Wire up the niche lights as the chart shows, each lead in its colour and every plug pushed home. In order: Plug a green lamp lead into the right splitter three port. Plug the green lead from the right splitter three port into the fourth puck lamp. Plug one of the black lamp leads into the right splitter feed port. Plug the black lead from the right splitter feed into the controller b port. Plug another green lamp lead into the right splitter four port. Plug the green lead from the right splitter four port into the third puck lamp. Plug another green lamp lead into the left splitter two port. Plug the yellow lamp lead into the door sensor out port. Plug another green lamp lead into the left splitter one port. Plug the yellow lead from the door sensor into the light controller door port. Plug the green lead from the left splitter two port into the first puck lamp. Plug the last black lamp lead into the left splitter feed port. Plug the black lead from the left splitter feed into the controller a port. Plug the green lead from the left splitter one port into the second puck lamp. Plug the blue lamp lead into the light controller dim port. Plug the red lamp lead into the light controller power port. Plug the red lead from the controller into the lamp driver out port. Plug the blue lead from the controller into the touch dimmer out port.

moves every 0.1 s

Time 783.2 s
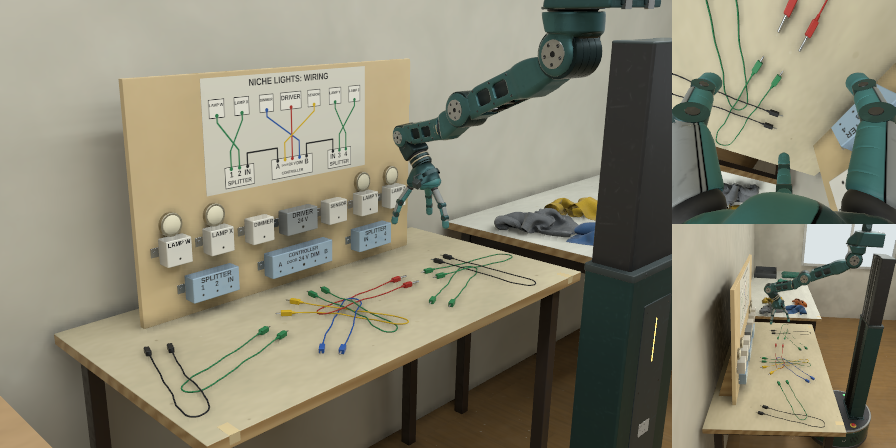C516 R560641757500600500434500575148t500416653i573542653m427542653e583559719

Rt500501500i499499500m501499500
Rt500505500i493496501m507496501
Rt500524506i477487506m523487506
Rt500534507i477487505m523487505
Rt500534505i477487503m523487503
Rt500538498i477487500m523487500
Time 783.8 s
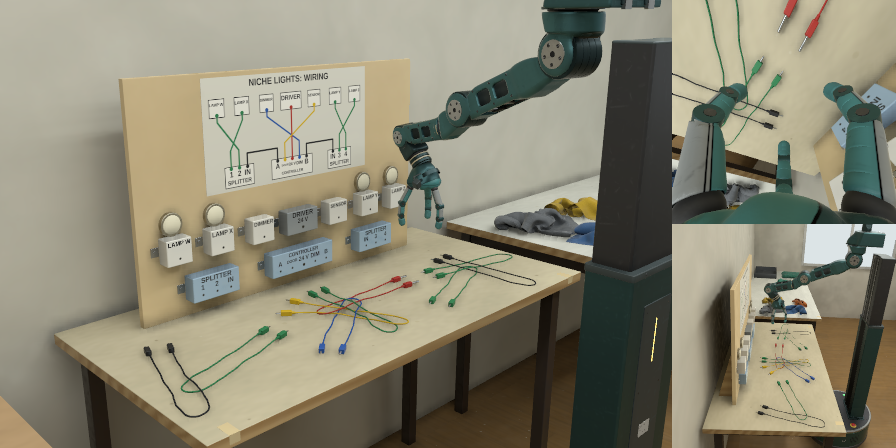C516 R560641757500600500434500575103t500442659i553530658m447530658e583559719

Rt500540491i477487498m523487498
Rt500539485i479488496m521488496
Rt500536479i484491495m516491495
Rt500532474
Rt500526476
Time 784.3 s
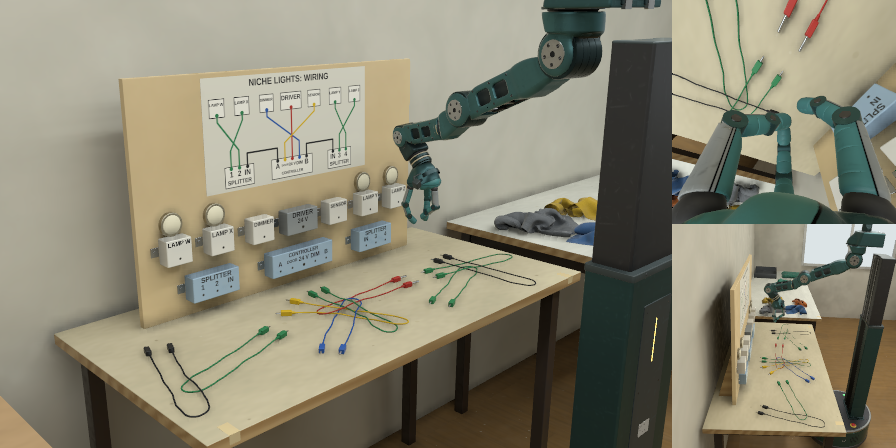C516 R560641757500600500434500575019t500501641i523513654m477513654e583559719

Rt500520479
Rt500516482
Rt500509485
Rt500504489
R499501501500500501500t500500494
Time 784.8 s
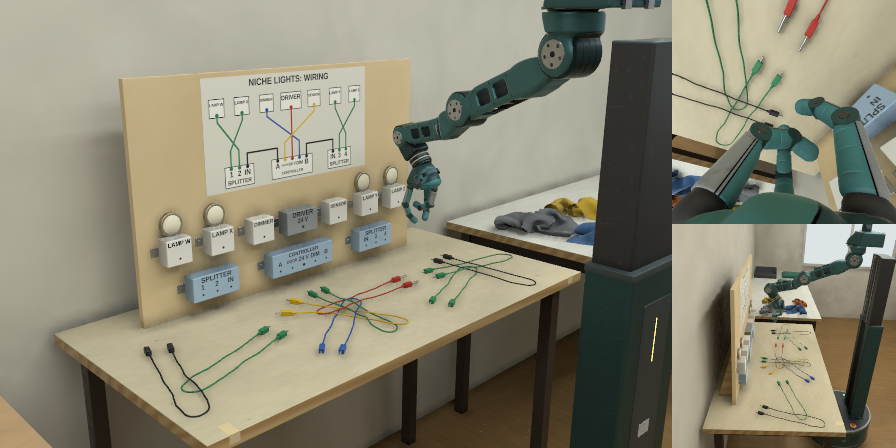C516 R560641757500600500434500575035t500530609i521512652m479512652e583559719

R497503502501500503500t500499495e502505499
R494504504502500505500e505511497
R493505505502499507500
R493506507503499509500
R494508509504500510500
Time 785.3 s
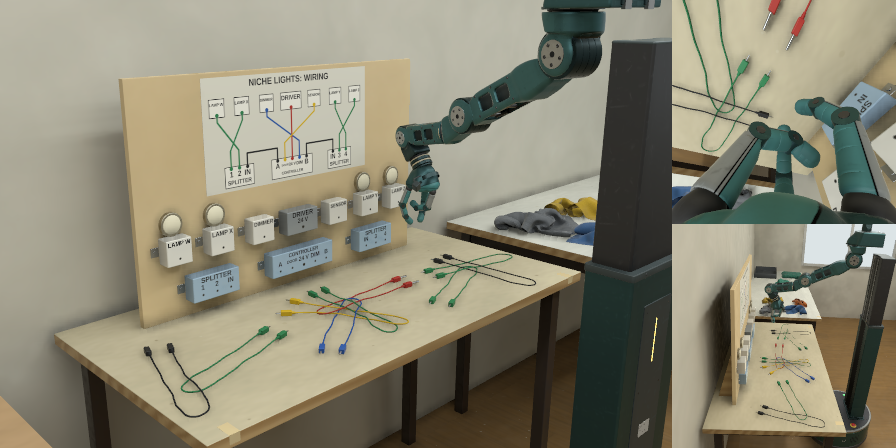C516 R557644759490599503434491575034t500529603i521512652m479512652e585564718

R497509510504500511500
R502510512505500512500t500500501
R512512513506501513500
R524513514506502513500t500501502
R536514512507503511500
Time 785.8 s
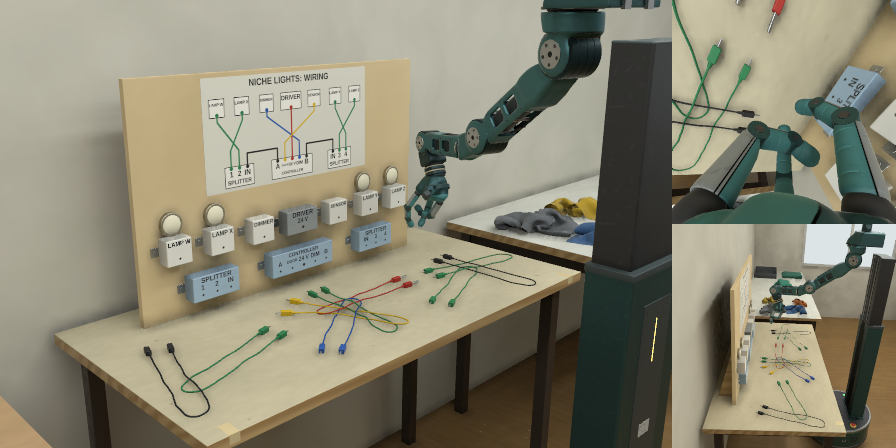C516 R560649766468594512440470574035t500529605i521512652m479512652e597577714

R546515510507505510500t500501502
R555515505508506509500t500500501
R560513499509506508500
R562511492509506507500
R561507486510506506500
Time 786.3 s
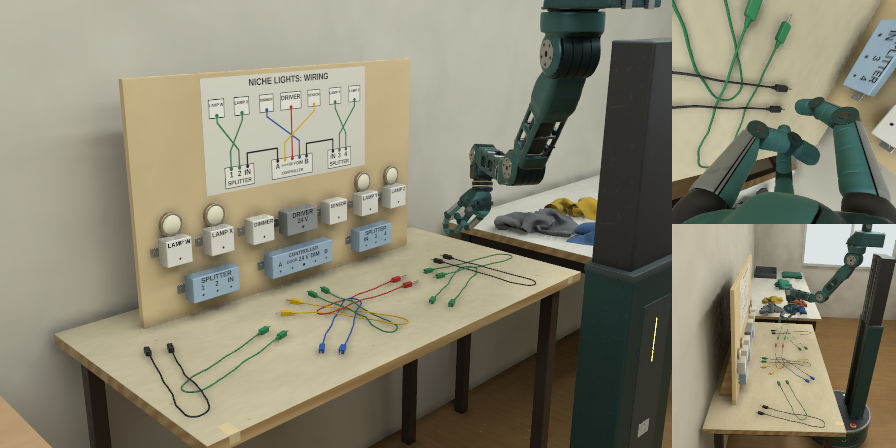C516 R589656768455584529454450573035t500529606i521512652m479512652e618594699

R557504480510505505500
R552500475510505504500
R547496472511506503500
R542494470510505501500
R536491468509505500500
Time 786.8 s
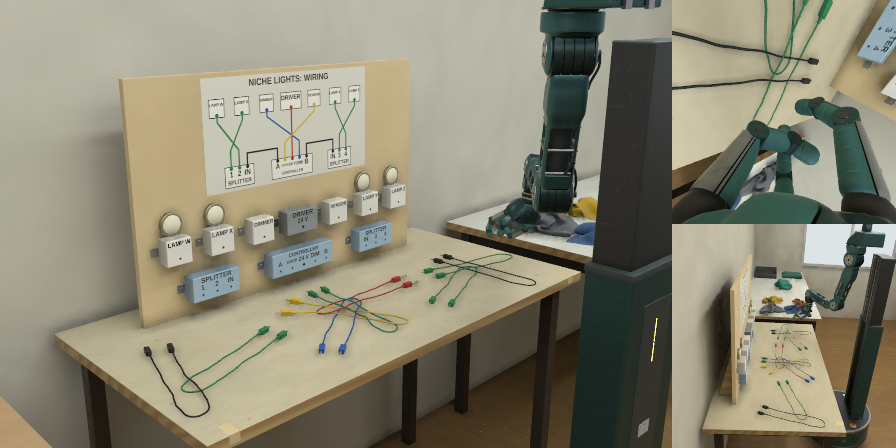C516 R617655755453574549465434566035t500529606i521512652m479512652e628605673

R530489469509505500500
R524488470509504499500
R519488472507503499500
R515488474506503499500
R512489478505503498500
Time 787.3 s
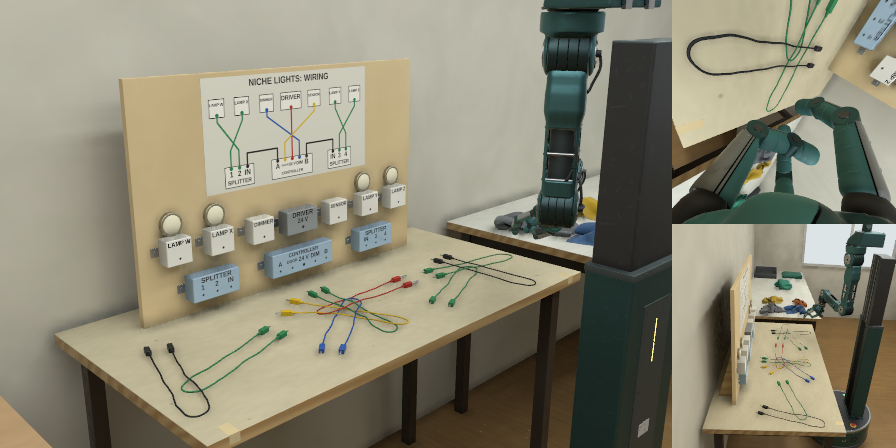C516 R630648740458566562469425558035t500529606i521512652m479512652e625607653

R508490482505503498500
R506492487504502499500
R504494491502501499500
R502497495
hold
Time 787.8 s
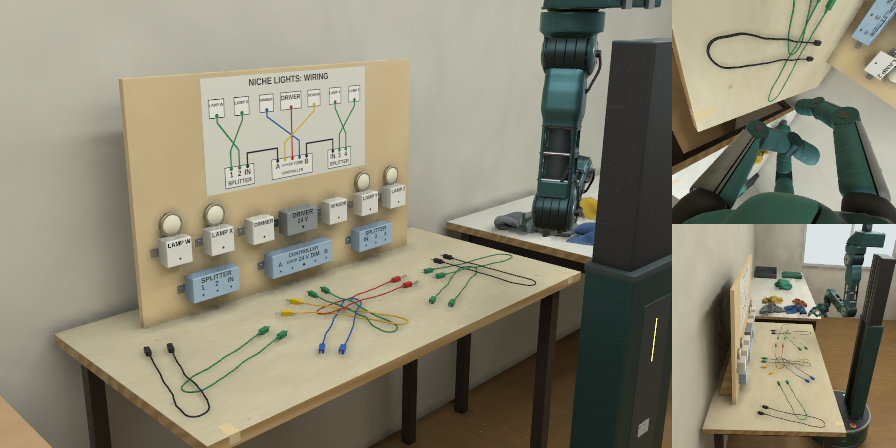C516 R633644733461563567468422554035t500529606i521512652m479512652e621606646

R500500500
hold
hold
R500501500
R500506500e500505499
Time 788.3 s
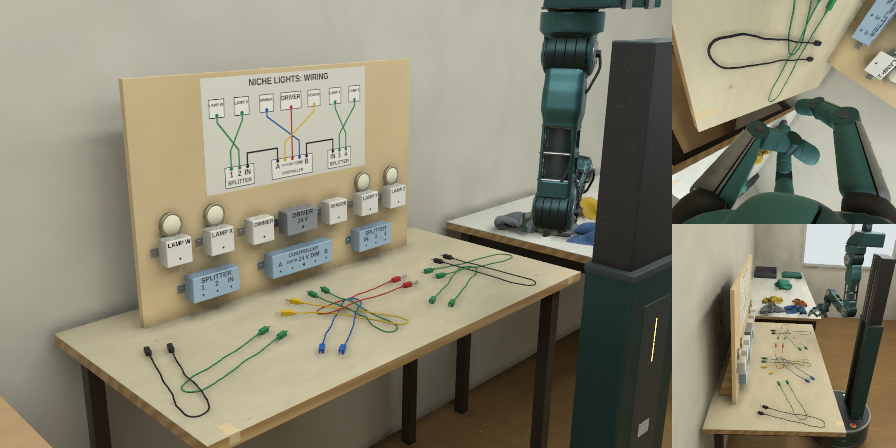C516 R633645733461563567468422555035t500529606i521512652m479512652e621606646

R500513500e500514499
R500521500e500520499
R500525500e499521499
R500525500e499520499
R500521500e500520499
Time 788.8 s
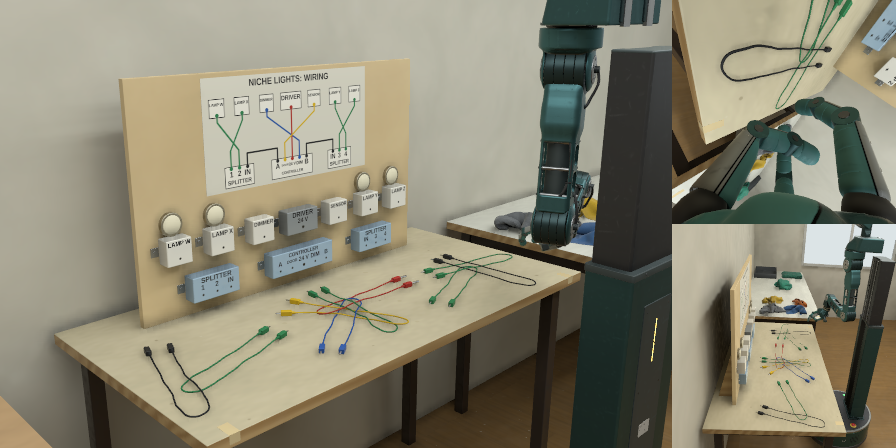C516 R633654733461563567468422555035t500529606i521512652m479512652e621616646

R500519500e500520500
R500515500e500520500
R500508500e500515501
hold
hold
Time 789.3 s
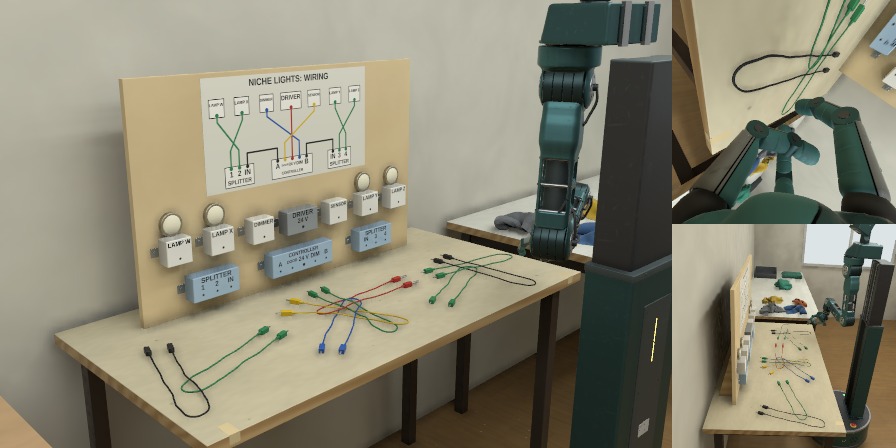C516 R633662733461563567468422555035t500529606i521512652m479512652e621624646

hold
hold
hold
B500500504
B500500512
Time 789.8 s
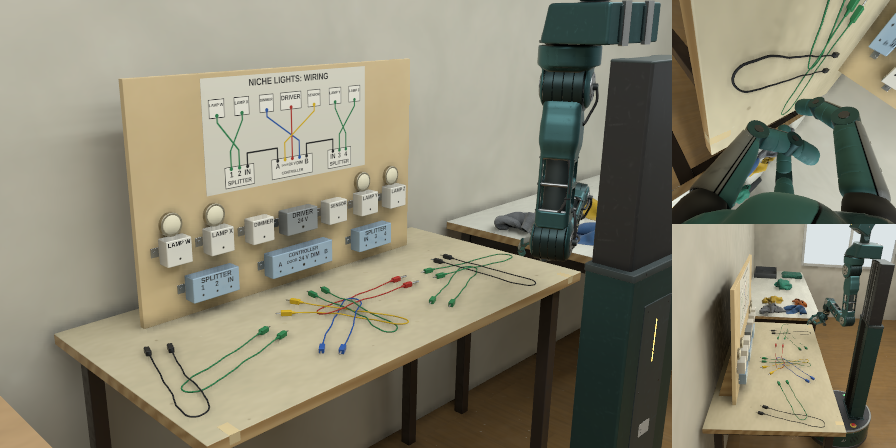C516 R633662733461563567468422554035t500529606i521512652m479512652e621624646

B500500522
R499500500 B500500532
B500500541
R499500500 B500500550
B500500557
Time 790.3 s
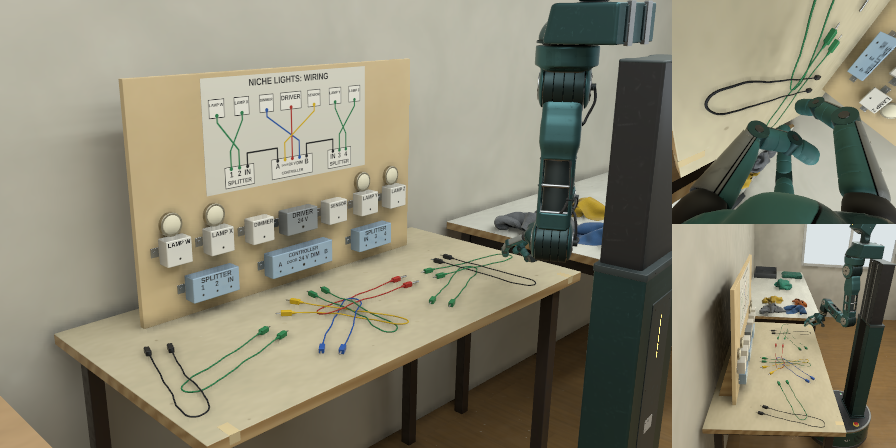C516 R619662731451563560460422549035t500529606i521512652m479512652e620624644

B500500564
B500500569
B500500574
B500500578
B500500580
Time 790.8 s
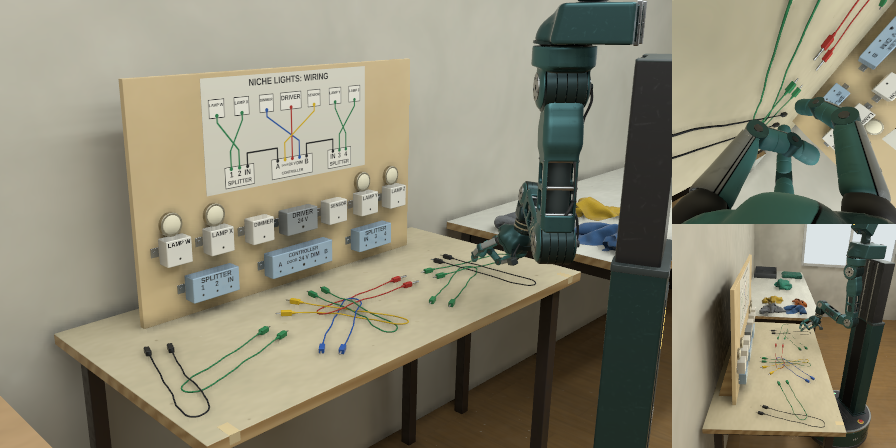C516 R595662723437563545449422537035t500529606i521512652m479512652e620624639

B500500581
B500500581
B500500580
B500500577
B500500573
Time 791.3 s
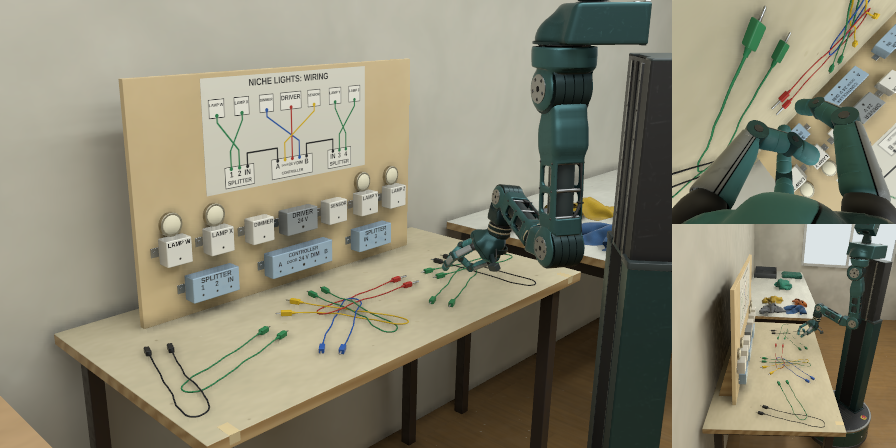C516 R573662706426563524440422520035t500529606i521512652m479512652e621624633

B500500568
B500500563
B500500556
B500500547
B500500538
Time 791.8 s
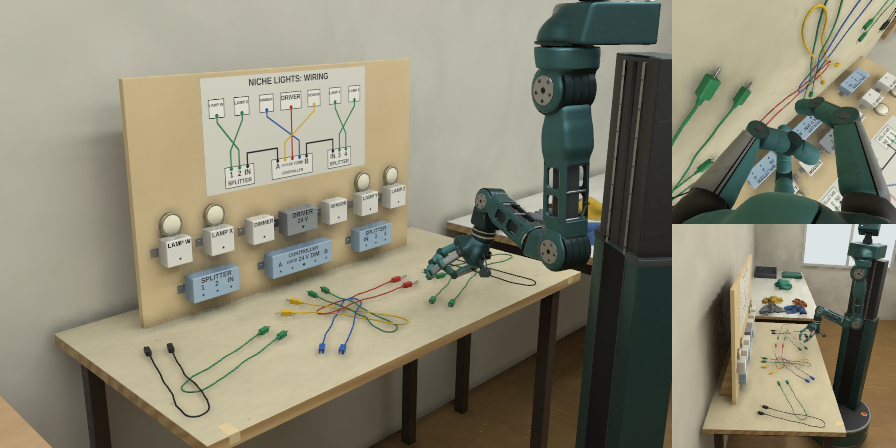C516 R560662691423563508437422507035t500529606i521512652m479512652e623624630

B500500529
B500500520
B500500510
R500500501 B504500499
B513500485
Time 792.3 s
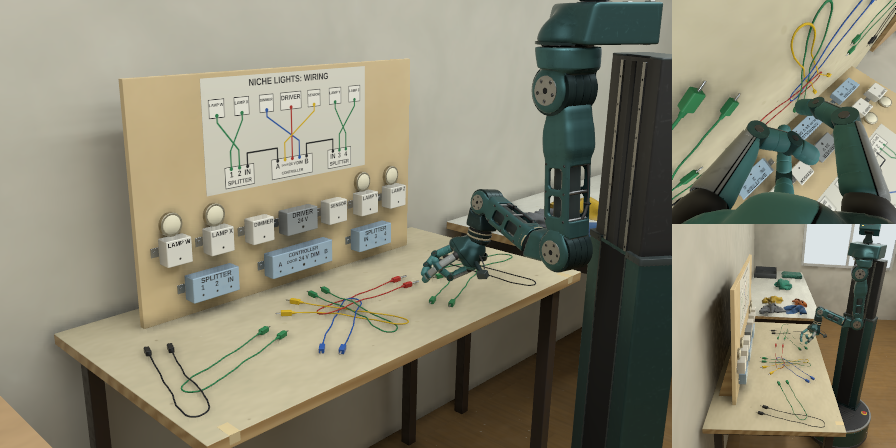C516 R558662687423563505437422504035t500529606i521512652m479512652e623624629

B526499470
R497501500 B539498456
R496502500 B549498446
B557497439
R499501501500501500500 B562496432
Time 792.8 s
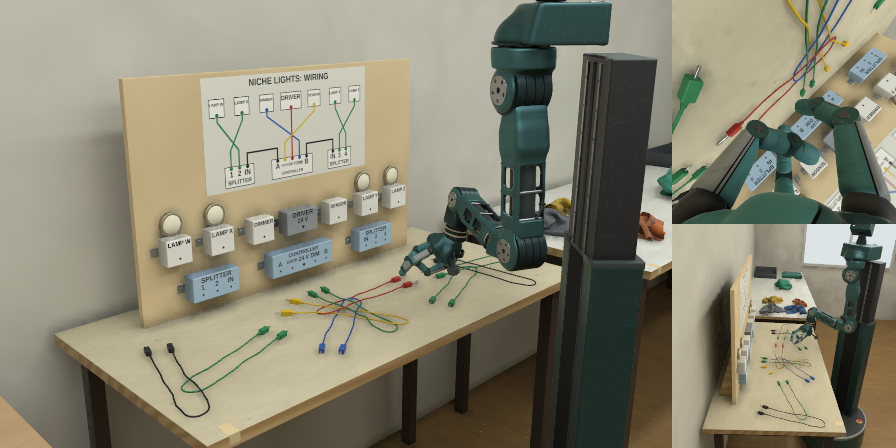C516 R545662699424563518439422514035t500529606i521512652m479512652e600624630

B563496430
B561496433
B558496437
B551497445
B542498456
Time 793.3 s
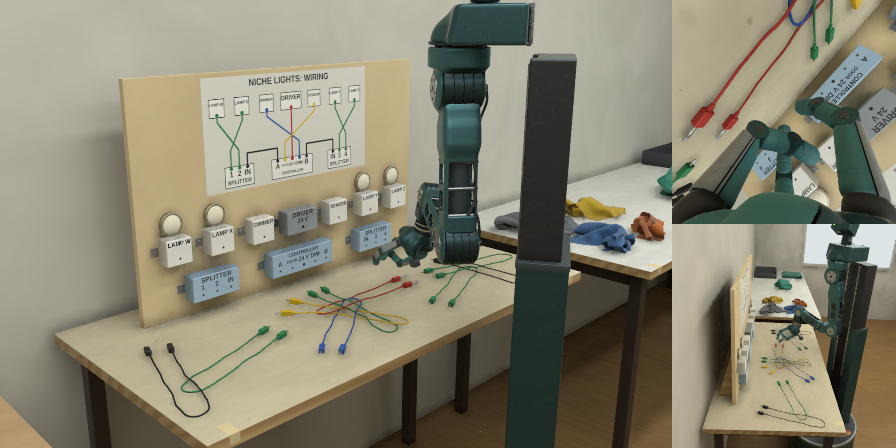C516 R529662721432563537445422530035t500529606i521512652m479512652e566624639

B531499468
B518499480
hold
R502499498
hold
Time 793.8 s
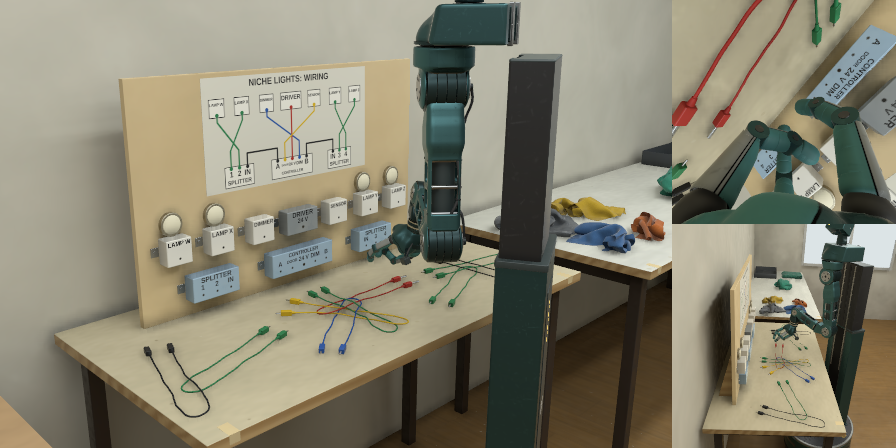C516 R527662726434563540446422533035t500529606i521512652m479512652e558624643

R500499499500499500500
hold
hold
hold
R501500500
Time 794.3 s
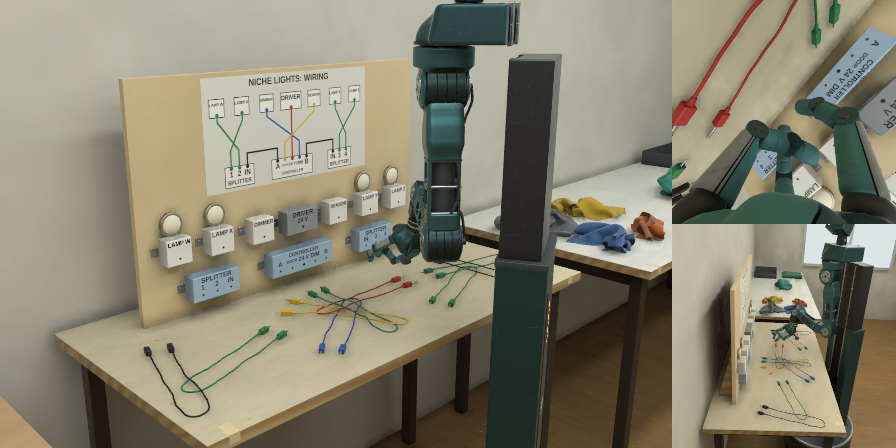C516 R527662726433563540446422532035t500529606i521512652m479512652e558624643

hold
hold
R505499503500497499500
R513499508499493499500
R525503515499486498500
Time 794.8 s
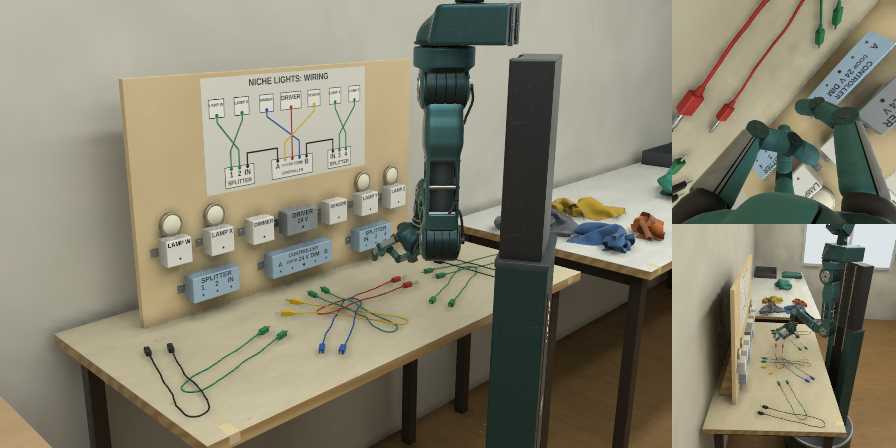C516 R531662728431564534443423529035t500529606i521512652m479512652e557624647

R535507520499480497500
R541509523498476496500
R543509523498474495500
R543508522499473495500
R542508521500472495500
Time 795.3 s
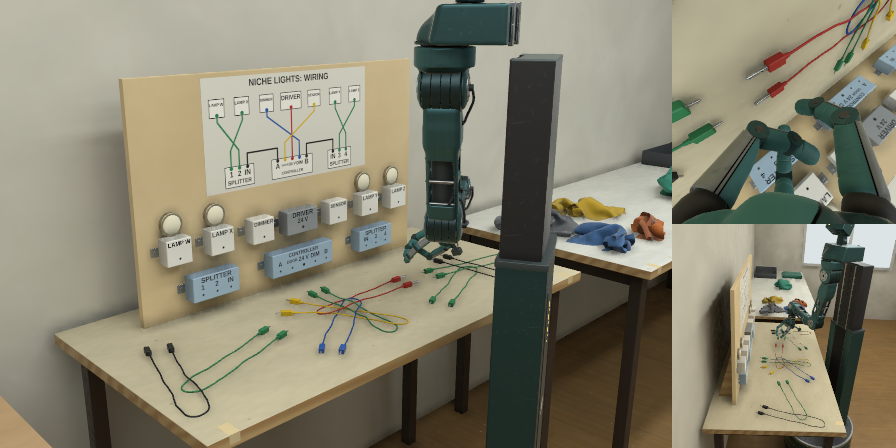C516 R553667739428569499431428500035t500529606i521512652m479512652e563622673

R541507520501472494500
R540506518502471494500
R539505516502471494500
R535505515502473495500
R524507510502481496500
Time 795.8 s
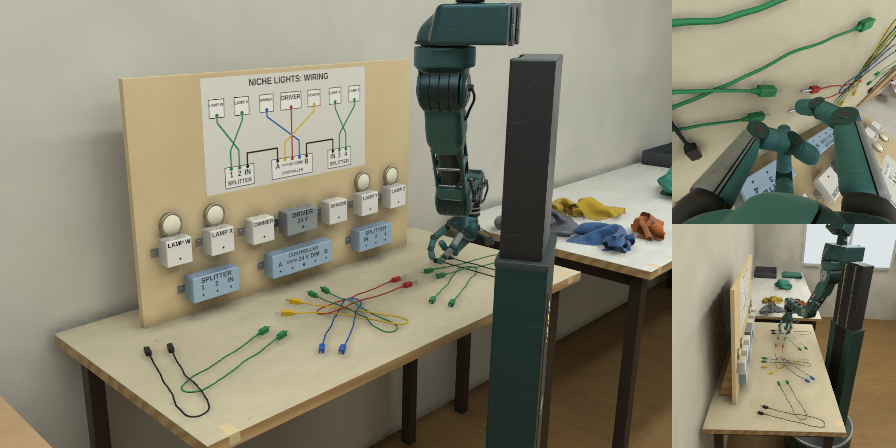C516 R572670747441575470434434466035t500529606i521512652m479512652e573611696

R513509504501489497500
R505506500501495498500
R501502500
hold
hold
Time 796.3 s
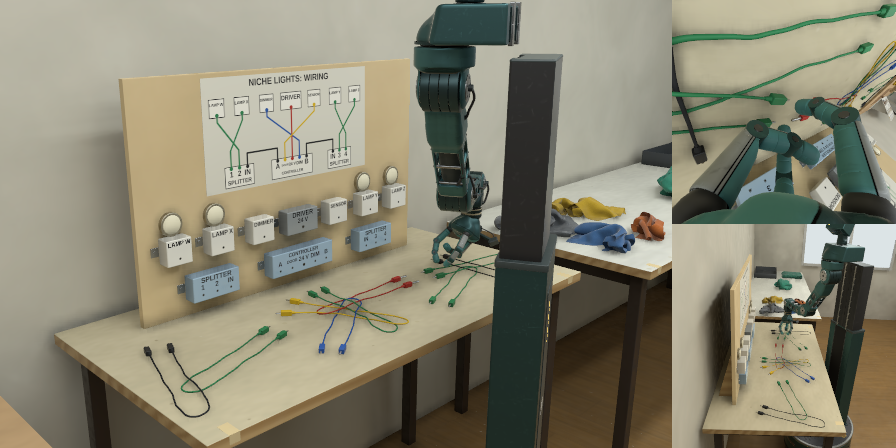C516 R576672748446577465436436458035t500529606i521512652m479512652e574609699

R499504499
R498509498
R497515498
R498518499
R499516500
